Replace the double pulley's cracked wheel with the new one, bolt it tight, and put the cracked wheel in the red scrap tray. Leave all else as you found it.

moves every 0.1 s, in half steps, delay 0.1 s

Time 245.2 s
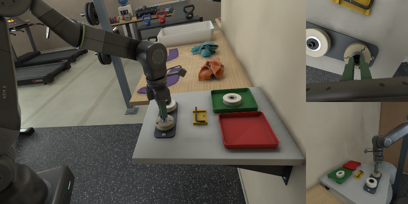C531 R492602389500600500519500402012e423489363

R545504509500564500500
R551518510500568500500
R549528509500566500500
R544536507500558500500
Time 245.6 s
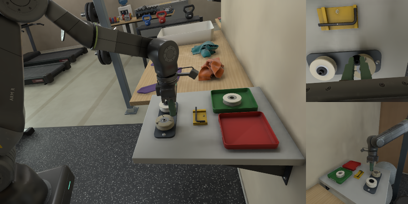C531 R503605391500600500474500403012e431495366

R534540506500548498500
R520536504500530498500
R506526501500512500500
R500514498
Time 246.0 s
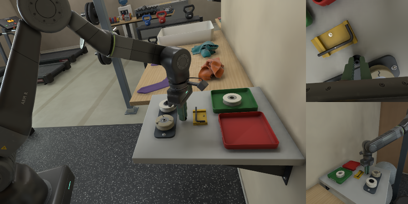C531 R509613392500600500447500415012e437501369

R498506498
R498502500
hold
hold
R498500498500500500512
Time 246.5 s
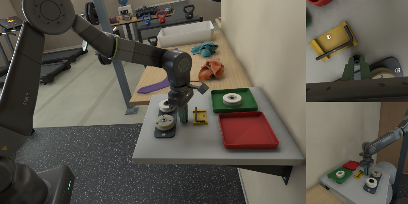C531 R509614392500600500447500416012e438501369

hold
hold
hold
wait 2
R498494500
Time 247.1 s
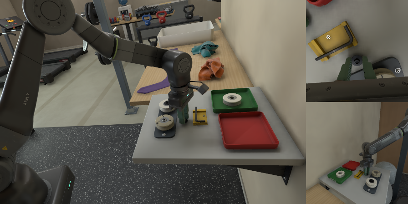C531 R509615392500600500447500415024e438501369

R498486500
R496474500500500498500
R492460497498500496500
R480454498492500485540
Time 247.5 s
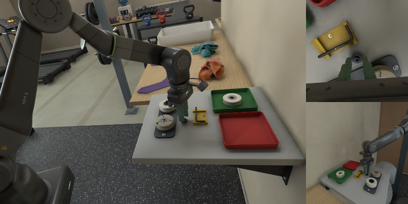C531 R508608392502600499446500416024e435499368

R464458498483498472540
R452468497476496459540
R446478496473496455540
R444488498473496455540
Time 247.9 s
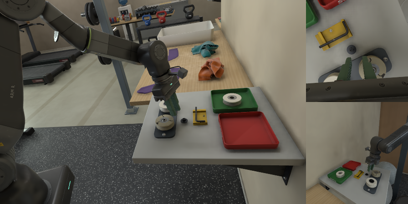C531 R499603392527595484448500414041e420489369

R446494498475496455540
R450498499477496457526
R450500501476498459500
R458498499480498466500
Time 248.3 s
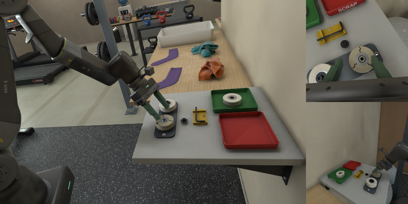C531 R488602392555577468450500413081e411487373

R470498501487498474500
R484500498492498485500
R494500497497500494500
hold
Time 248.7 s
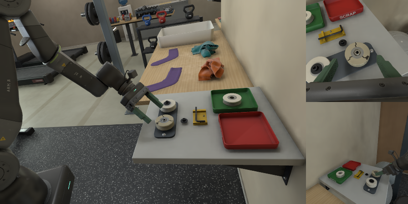C531 R484602392565567464452500413088e410488377

hold
R498498498
hold
R502502496
R507508495
R515516490
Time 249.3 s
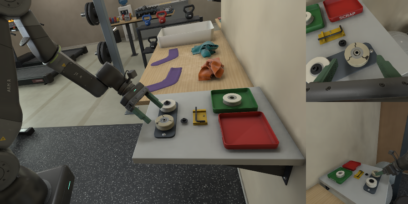C531 R484603392565567464451500413088e411489377

R524524484
R528528481
R526526483
R520520486
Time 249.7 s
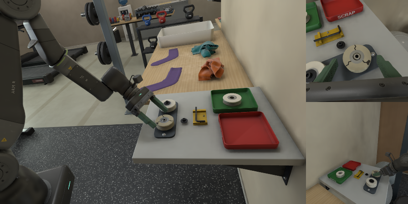C531 R490609389565567464451500413088e417492378

R513512491
R507506495
hold
hold
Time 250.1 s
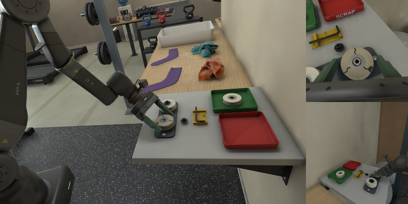C531 R492611388565567464451500413088e419494378

R498498500500500500460
R498498498500500500460
R498498498500500500460
hold
R498498500500500500460
R498498498500500500490
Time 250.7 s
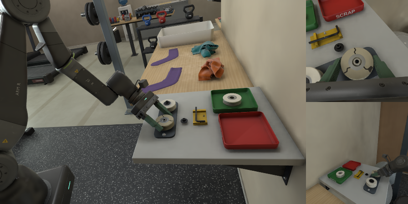C531 R492611388564567464451500413069e419494378

R498498498500500498490
R498498498500500498490
hold
hold
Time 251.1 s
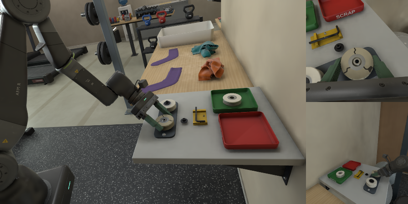C531 R492611388565567464451500413069e419494378

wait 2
R498488498
R498476498
R498462498
R502452498
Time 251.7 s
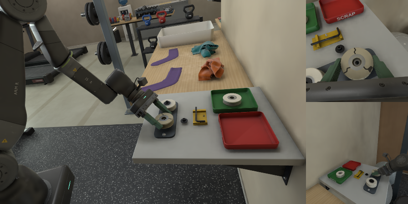C531 R492607388565567464451500413069e417491376

R517452492
R538462486500500500500
R569476477
R594486470
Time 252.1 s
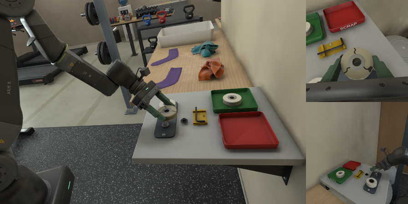C531 R503599384565567464451500413069e417489372

R606494465
R609498464
R609502464
R609506464500498498500
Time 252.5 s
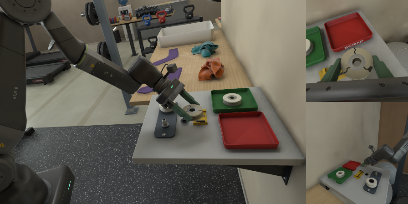C531 R526599377565567464451500413069e430495368

R608512466
R606518465
R602522467
R592522470
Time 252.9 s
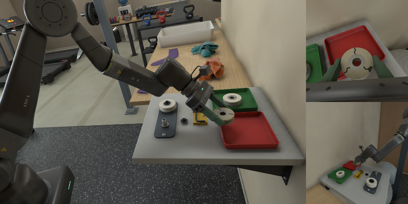C531 R547603370565567464452500412069e444505366

R565516479
R537508490
R515502496
hold
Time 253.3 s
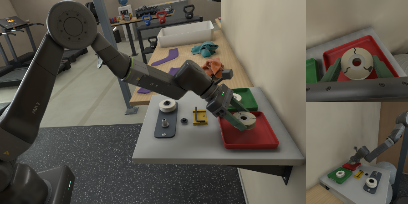C531 R557605367565567464452500412069e450511365

hold
hold
R500504500
R500512500
R500524500
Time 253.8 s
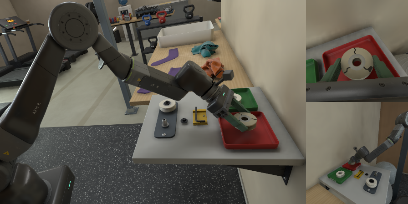C531 R557607368565567464452500412069e451512365

R500530500
R500530500
R500522500
R500512500
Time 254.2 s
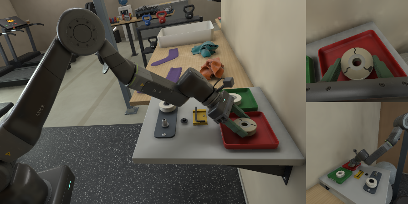C531 R557613368565567464452500412069e453515366

R498506500
R498500500
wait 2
R498500498500500500513
hold
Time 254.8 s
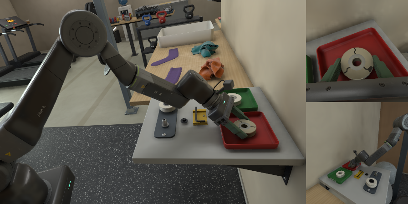C531 R557614368565567464452500412069e453516366

hold
hold
R496492502
R487486505
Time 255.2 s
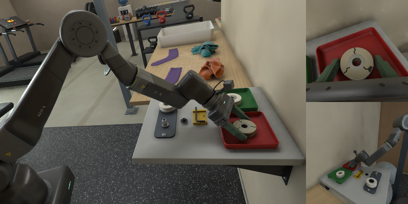C531 R557614368565567464452500412082e453516366

R477476512
R466466518
R468462531500500500506
R477466546500502500500
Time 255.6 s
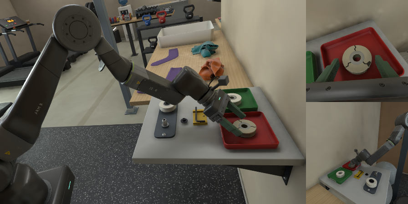C531 R552608371565567464452500412082e448510368

R492474570500506500500
R504480593500508500500
R510488608500510500500
R512492614500510498500
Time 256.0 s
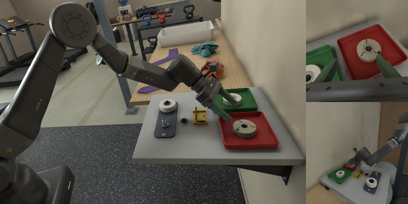C531 R551604388564567462448500414088e446515379

R512500612500510498500
R512506608498510500500
R508510589498508500500
R505508561500504498500
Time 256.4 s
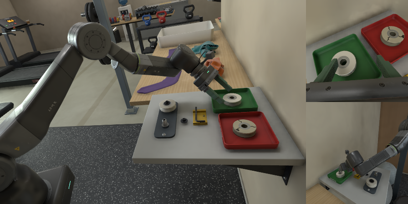C531 R554605414560566456441499419088e448532393

R503500530
hold
R500498500500500500500
hold
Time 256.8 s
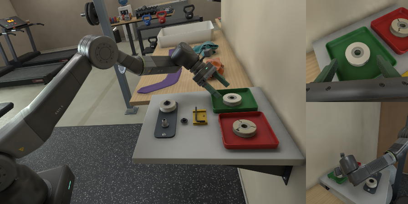C531 R555605418560566455441500419088e448536396

hold
R503502492
R509510487
R518520480
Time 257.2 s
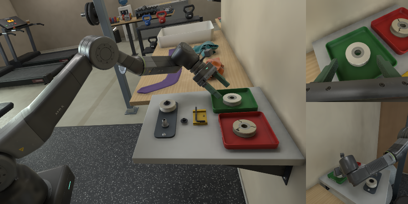C531 R556607417560566455441500419088e449537396

R525526477
R527528477
R522524480
R516516486
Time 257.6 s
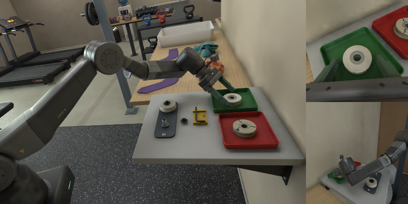C531 R561612413560566455441500419088e453543394

R507508491
R503502494
hold
R498498498500500500460
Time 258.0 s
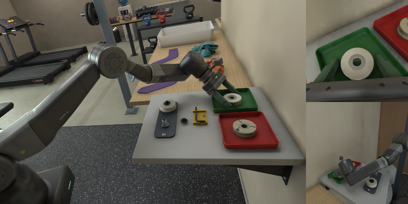C531 R563614412560566455441500419088e454544394

R498498498500500500460
R498498498500500500460
hold
R498496498500500500460
